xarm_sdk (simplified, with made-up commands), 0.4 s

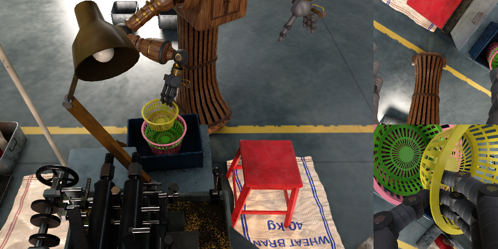R 382 -485 895, 30 -50 -82, 43 -69 58, 0, tips 0 -13 144, 23 11 146, 0 5 145, -23 10 146. L 665 -38 1308, 0 0 -100, 0 -100 0, 126, tips 0 76 145, 23 -74 147, 0 -74 147, -23 -74 147. Camera 1368 -949 1998, -56 32 -76, 50 86 0
right.set_servo_cartesian([381.7, -485.4, 894.8, 144.7, 0.5, 31.6])
right.set_gripper_position(1)
right.move_thumb(0.0, -12.7, 144.1)
right.move_index(23.0, 10.8, 146.4)
right.move_middle(0.0, 5.2, 145.1)
right.move_ring(-23.0, 10.3, 146.1)
left.set_servo_cartesian([664.9, -37.7, 1307.9, -180.0, 0.1, 0.0])
left.set_gripper_position(850)
left.move_thumb(0.0, 75.8, 144.9)
left.move_index(23.0, -74.1, 146.5)
left.move_middle(0.0, -74.1, 146.5)
left.move_ring(-23.0, -74.1, 146.5)

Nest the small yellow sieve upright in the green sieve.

right.set_servo_cartesian([367.1, -476.7, 854.7, 145.4, 0.4, 38.8])
right.set_gripper_position(0)
right.move_thumb(0.0, 0.3, 138.2)
right.move_index(23.0, 2.8, 143.4)
right.move_middle(0.0, 0.5, 143.2)
right.move_ring(-23.0, 4.1, 144.2)
left.set_servo_cartesian([665.0, -37.5, 1307.5, -180.0, 0.0, 0.2])
